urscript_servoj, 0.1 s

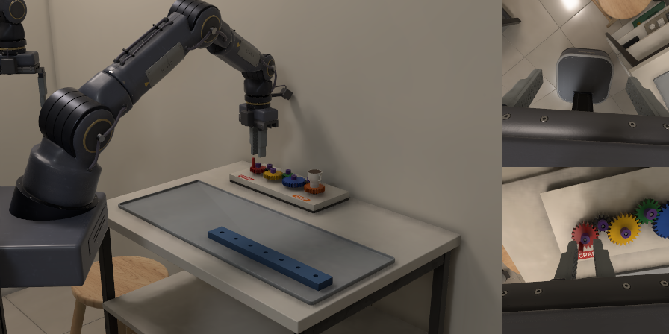R joints 36 48 -1 58 -17 63 25, 504 -562 87, 0 0 -100, -83 -56 0, 20. L joints -34 33 -6 91 -16 67 37, 445 27 242, 0 0 -100, 0 -100 0, 110. Torso joints 538. Base. Camera -1173 -498 615, 95 -2 -32, -3 -100 -1
servoj([0.6300, 0.8333, -0.0228, 1.0039, -0.2927, 1.1068, 0.4381]) # right
rq_move(209) # right
servoj([-0.6002, 0.5814, -0.1018, 1.5881, -0.2710, 1.1631, 0.6417]) # left
rq_move(0) # left
set_torso([0.538])
set_base([0.000, 0.000, 0.0000])

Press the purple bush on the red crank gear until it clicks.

servoj([0.6413, 0.8254, 0.0076, 1.0040, -0.3179, 1.1199, 0.2855]) # right
set_base([0.000, 0.000, 0.0002])
